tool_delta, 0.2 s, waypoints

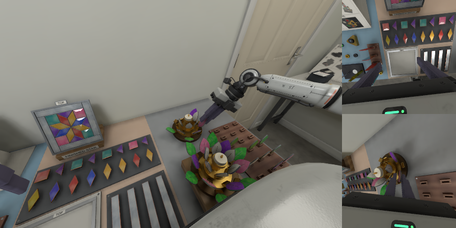R 170 405 416, -50 87 2, 86 50 -3, 17. L -366 259 47, 0 100 0, 90 0 45, 128. Base. Camera 478, 0 66 75, 100 0 0

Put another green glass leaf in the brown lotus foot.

R500500498499500501500 L500500500 B500500500
